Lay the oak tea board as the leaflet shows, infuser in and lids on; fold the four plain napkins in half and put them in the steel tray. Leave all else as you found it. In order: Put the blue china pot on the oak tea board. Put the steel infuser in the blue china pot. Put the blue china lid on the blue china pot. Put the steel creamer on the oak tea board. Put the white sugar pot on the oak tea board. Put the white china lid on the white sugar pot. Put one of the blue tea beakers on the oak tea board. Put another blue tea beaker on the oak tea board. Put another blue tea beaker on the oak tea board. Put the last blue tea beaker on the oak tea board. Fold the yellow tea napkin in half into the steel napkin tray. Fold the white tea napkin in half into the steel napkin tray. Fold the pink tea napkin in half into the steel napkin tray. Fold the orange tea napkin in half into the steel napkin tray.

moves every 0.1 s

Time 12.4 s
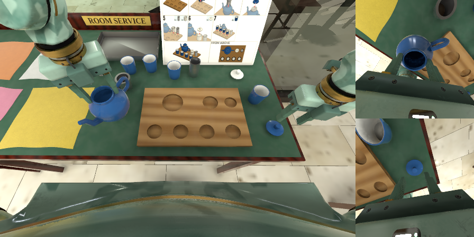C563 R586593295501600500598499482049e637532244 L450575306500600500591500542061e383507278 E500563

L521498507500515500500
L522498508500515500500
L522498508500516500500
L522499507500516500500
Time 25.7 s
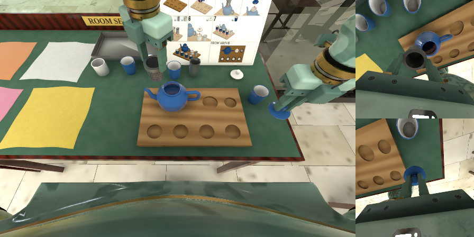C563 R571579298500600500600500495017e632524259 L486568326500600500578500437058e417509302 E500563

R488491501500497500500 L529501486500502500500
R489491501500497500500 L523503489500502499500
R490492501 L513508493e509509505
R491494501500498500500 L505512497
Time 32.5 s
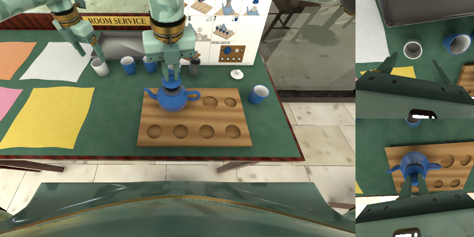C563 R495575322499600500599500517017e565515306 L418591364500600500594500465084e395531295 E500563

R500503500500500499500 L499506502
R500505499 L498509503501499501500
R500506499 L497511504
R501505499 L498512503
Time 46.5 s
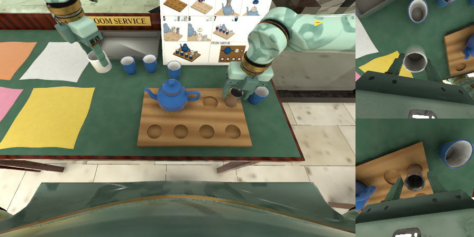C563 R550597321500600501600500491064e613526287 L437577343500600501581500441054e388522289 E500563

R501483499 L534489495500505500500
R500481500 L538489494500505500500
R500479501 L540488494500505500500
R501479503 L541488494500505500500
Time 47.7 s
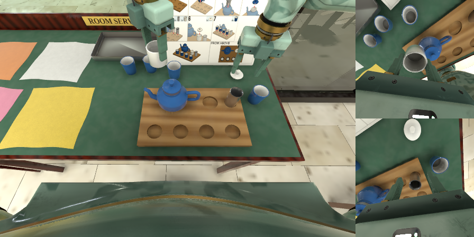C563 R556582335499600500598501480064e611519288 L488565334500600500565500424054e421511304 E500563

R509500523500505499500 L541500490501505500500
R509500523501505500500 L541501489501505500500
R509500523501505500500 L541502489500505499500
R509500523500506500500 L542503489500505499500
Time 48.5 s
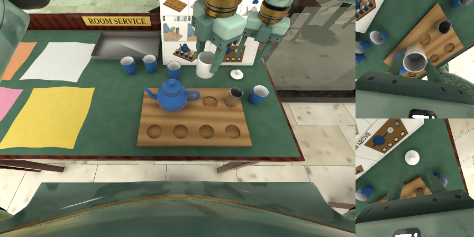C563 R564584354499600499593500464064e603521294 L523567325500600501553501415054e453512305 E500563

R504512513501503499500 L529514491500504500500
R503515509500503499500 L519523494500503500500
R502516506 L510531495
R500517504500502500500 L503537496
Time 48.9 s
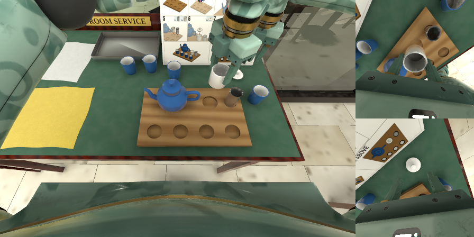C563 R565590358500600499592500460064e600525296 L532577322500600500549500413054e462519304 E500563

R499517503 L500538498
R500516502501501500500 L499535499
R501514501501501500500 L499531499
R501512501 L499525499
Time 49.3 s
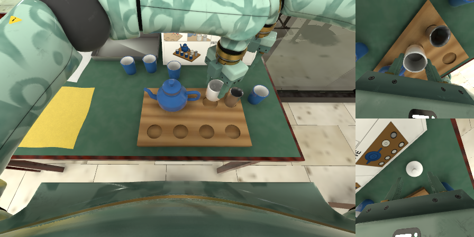C563 R565597360500600500591500458064e599529297 L532592321500600500550500413054e462528305 E500563

R500509501500501500500 L500519499
R499505500 L500510500
L500503499
hold
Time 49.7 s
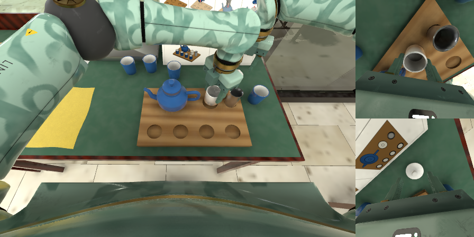C563 R565600360500600499590500457064e599531298 L532597321500600500549500413054e462531305 E500563

hold
R500502500501500500495 L499501499
R500505500 L499503499
R500506500500501500495 L500504499
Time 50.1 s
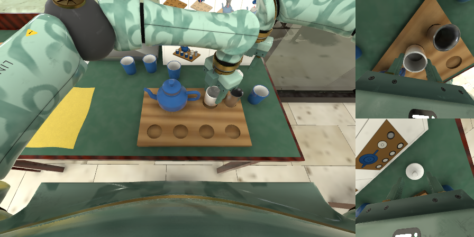C563 R565601360500600500590500457059e599531298 L532598321500600500550500413054e462532306 E500563

R500507500 L500505499
R500507499500500500495 L500505498
R500507499 L500505499
R500506500501500500495 L500504499
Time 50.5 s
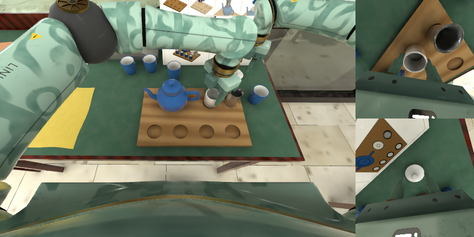C563 R565604360500600500590500457049e598533298 L532601321500600500550500413054e462533305 E500563

R500506500 L500504500
R500505499500500500495 L500503500
R500505499 L500504500
R500504500 L500505500
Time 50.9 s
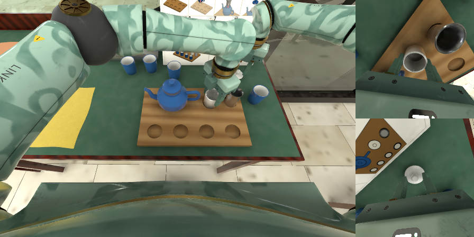C563 R565607360500600500590500457039e598534298 L532602321500600500550500413054e462534306 E500563

R500503500 L500505500
R500501500 L500503500501500500500
hold
hold
L500503500500500500505
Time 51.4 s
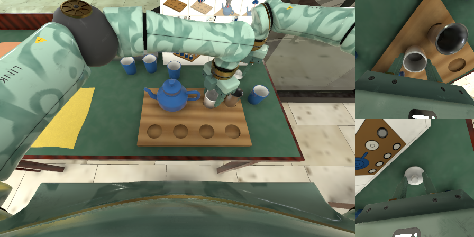C563 R566608360500600500590500457039e598535298 L532602321500600500549500413054e462535306 E500563

hold
R500499500500500500495 L500503500500500500521
hold
R500500500500500500495
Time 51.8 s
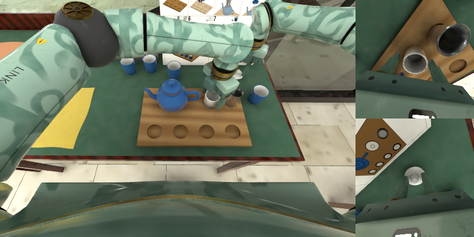C563 R565608360500600500590500457034e598535298 L532603321500600500550500413075e462535305 E500563

hold
R500499499500500500495
hold
R500499500500500500495
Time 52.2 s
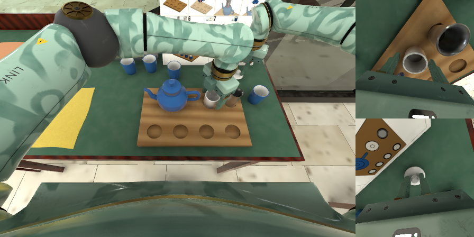C563 R566608360500600500590500457019e598535298 L532603321500600500549500413075e462535305 E500563

hold
R500499499500500500495
hold
R500500499500500500495
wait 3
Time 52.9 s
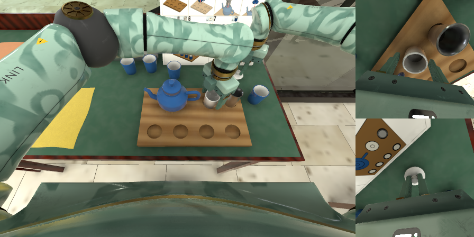C563 R566608360500600500590500457017e598535298 L532603321500600500549500413075e462535306 E500563

R499493499 L500489499
R500486499 L500478499
R500479500 L500469499
R500476499 L499464499
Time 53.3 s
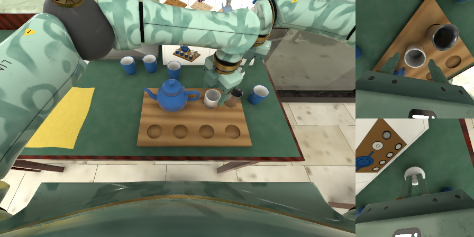C563 R566603360500600500590500457017e599532298 L532596321500600500549500413075e461530306 E500563

R500472500 L498461502
R500470499 L494463505500499500500
R498470497 L488469509500497500500
R496472493 L482475514500495501500
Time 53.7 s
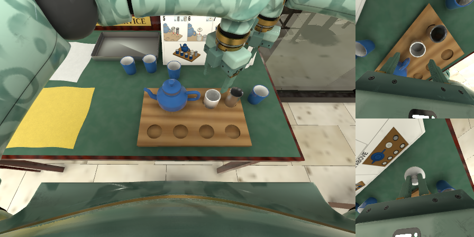C563 R565591360500600500590500457017e599526297 L530581323501600500551500414075e458521305 E500563

R493476488500499500500 L475482521500494501500
R491480483500498500500 L470487525500493500500
R487485478500498500500 L468490527500492500500
R484489475500497500500 L467491527500492500500
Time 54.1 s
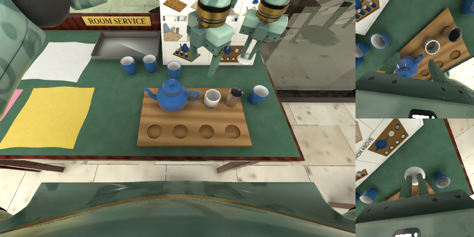C563 R561582353500600501591500459017e603520294 L518574333500600500560500420075e450518307 E500563

R482492475 L467491527500492500500
R480495475499498500500 L467492527500492501500
R478498476 L466494527500492501500
R477500477 L466497526500492500500
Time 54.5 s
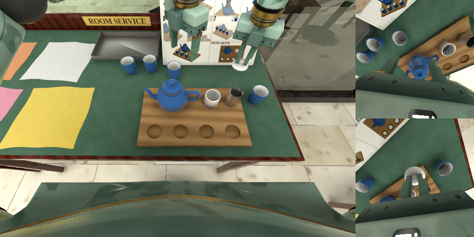C563 R553580343500600501592500462017e604519292 L504571346500600500569500427075e442517307 E500563

R477501477500499501500 L465501525501492500500
R476501477500498500500 L465504524501491500500
R477500477 L465506523500491500500
R477500477499499500500 L464507524500491501500
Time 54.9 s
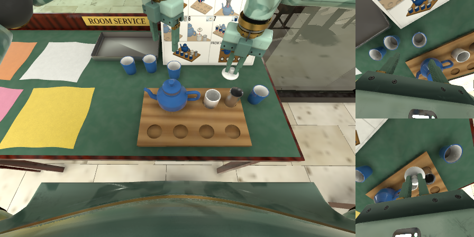C563 R543581333501600501593500463017e603518293 L489573357500600500577500437075e435519308 E500563

R477500477499499501500 L464508524501491501500
R477501478500498501500 L466509523501491500500
R480503481 L470513519500492500500
R484505484500499500500 L477518515500494500500
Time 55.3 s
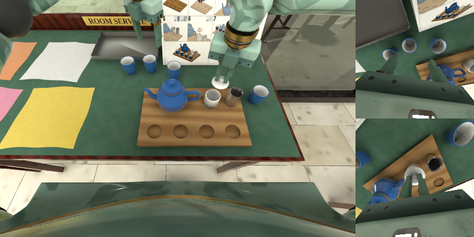C563 R534582325500600501594500465017e600519296 L475577367500600500585500447075e432524308 E500563

R490509490 L487523509
R496513495 L494526504501499500500
R499515498 L498525501
R499513499 L500520500
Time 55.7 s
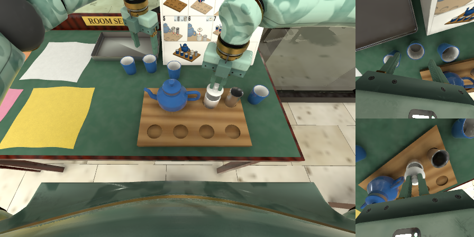C563 R531587322500600500594500465017e598522297 L471588369500600500586500450075e431530309 E500563

R500507499 L500511500
hold
L501499499
hold
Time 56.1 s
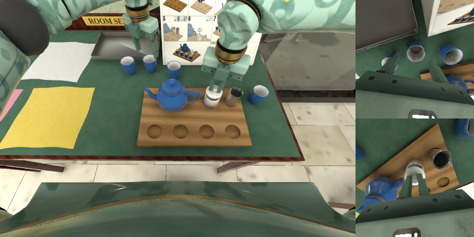C563 R531589322500600500594500465017e598523297 L471591370500600501586500450075e431532309 E500563

L500500499
hold
R500501499 L500501499
R500502500 L501504499
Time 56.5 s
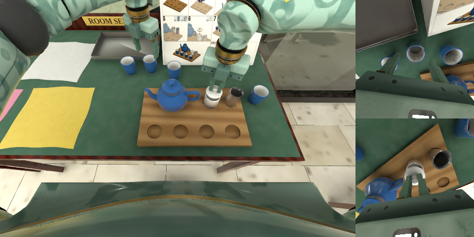C563 R531589322500600500594500465017e598523297 L471591369500600501586500450075e431532309 E500563

R500504500 L502508499
R500505500 L502511499499500500500
R500505499 L502512500
R500504499 L501511500
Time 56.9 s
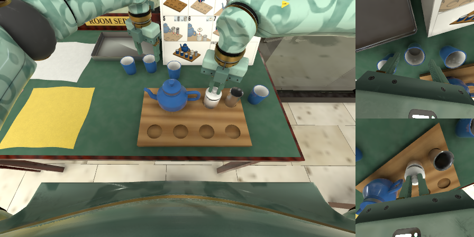C563 R531591322500600500594500465017e598524298 L472596369500600500586500450075e433534309 E500563

R500504499 L500510499
R500504499 L500510499
R500504499 L500509500
R500504500 L500508500e501501500
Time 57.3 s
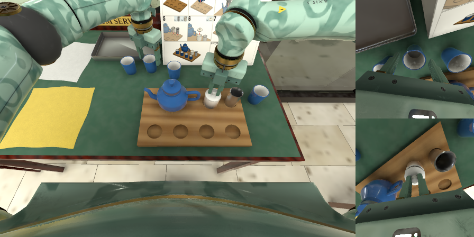C563 R531593322500600500594500465017e598525298 L472600369500600500586500450075e433537309 E500563

R500503500 L500507499
R500502499 L500506499
R500502499 L500505499
R500502499 L500504499
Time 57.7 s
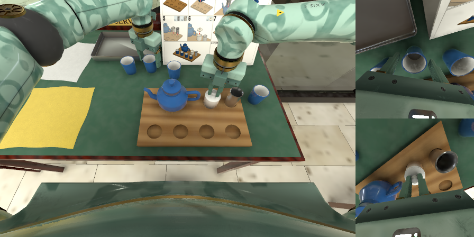C563 R531594322500600500594500465017e598526298 L472603369500600500586500450075e433538309 E500563

hold
L500501500
hold
hold
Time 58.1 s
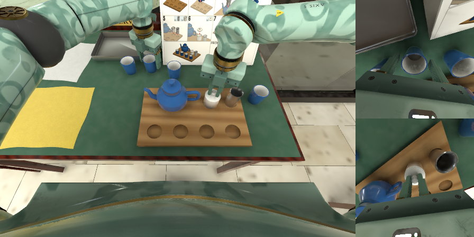C563 R531594322500600500594500465017e598526298 L472604369500600500586500450075e433538309 E500563

hold
R500502500500500500540 L500499500500500500495
hold
L500499499500500500495
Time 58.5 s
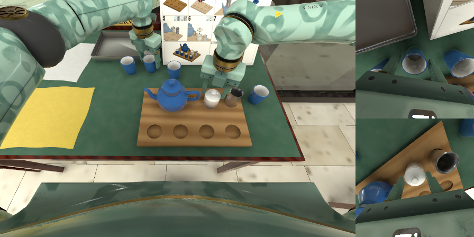C563 R531595322500600500594500465057e598526298 L472604369500600500586500450065e434538309 E500563

R500499499 L500499499
L500499499500500500495
hold
L500500500500500500495
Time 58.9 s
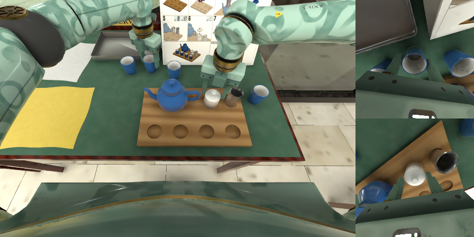C563 R531595322500600500594500465057e598526298 L472604369500600499586500450057e434538309 E500563

hold
L500499499500500501495
hold
hold
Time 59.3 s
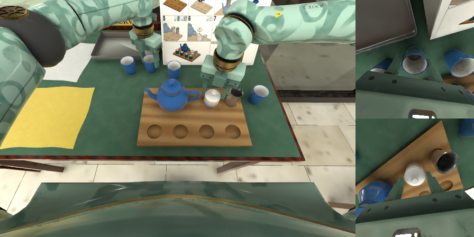C563 R531595322500600500594500465057e598526298 L472604369499600499586500450057e434538309 E500563

hold
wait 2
R500495499 L500490500
R500490499 L500479500
R500486499 L500468499
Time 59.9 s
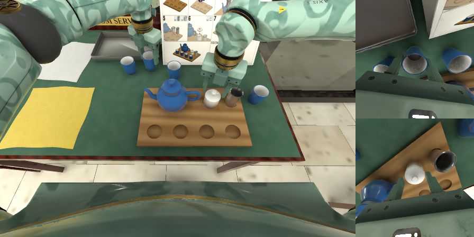C563 R531592322500600501594500465057e598525298 L472598369499600499586500450057e433536309 E500563

R500484499 L500463498
R501482500 L501460495
R501481500 L503460490500500499500
R504482500 L506462483
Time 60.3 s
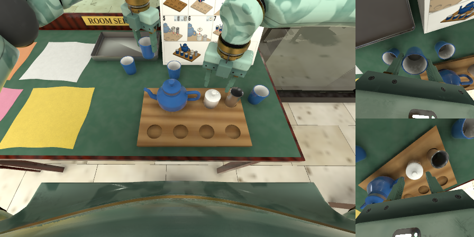C563 R531586322500600500594500465057e598521297 L473583367500600500586500450057e430527308 E500563

R508483500 L508466477500501500500e487473495
R513487501 L511469472500502500500
R517491501500501500500 L512471469
R520495502500502500500 L513474466499502499500
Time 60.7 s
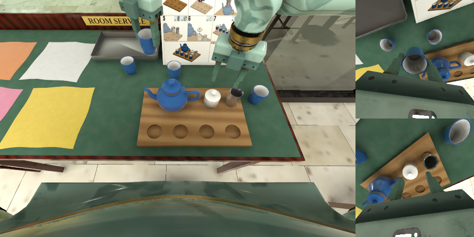C563 R536580322500600500594500465057e602518294 L477570356500600501585501448057e424516306 E500563

R523498502 L513478464
R525499502500501500500 L514484462500501500500
R525500502500502500500 L516489461500502500500
R525500503 L517494460
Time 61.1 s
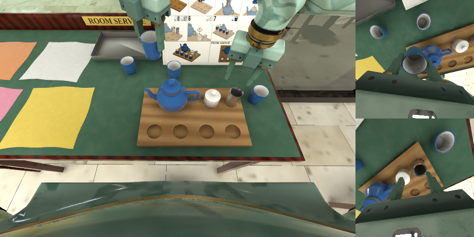C563 R548580324499600500593501462057e610518288 L483562339500600501584501445057e420509303 E500563

R525499503500501499500 L518498459
R525499502500501499500 L518500458499502500500
R525499502500502500500 L518500457
R524499502 L518500457499502499500
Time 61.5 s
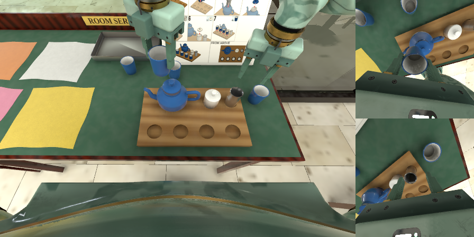C563 R559580325500600500592501460057e616519282 L490562321500600501583501444057e420504301 E500563

R524500503500501500500 L518502458
R525500503500502499500 L517506460500501500500
R525500503 L517511462500501500500
R523500502500501500500 L516517464
